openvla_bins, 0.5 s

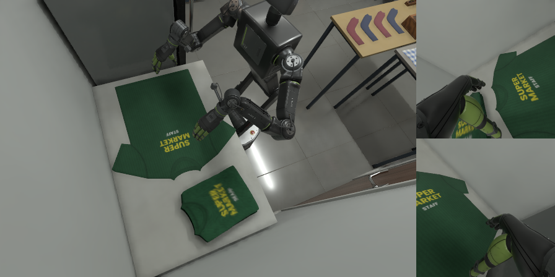R -229 -390 1226, -8 38 92, -84 48 -27, 96, tips 15 -12 123, 21 106 124, 4 106 125, -13 107 122, -28 104 102. L -15 -49 1061, -8 38 92, 84 -48 27, 96, tips 15 12 123, 21 -106 124, 4 -106 125, -13 -107 122, -28 -104 102. Base. Camera 1261, 8 -38 -92

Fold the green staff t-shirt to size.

130 131 126 129 128 128 255 128 128 128 128 128 128 128 128 128 128 128 128 128 128 128 130 132 128 129 128 128 255 128 128 128 128 128 128 128 128 128 128 128 128 128 128 128 142 207 101
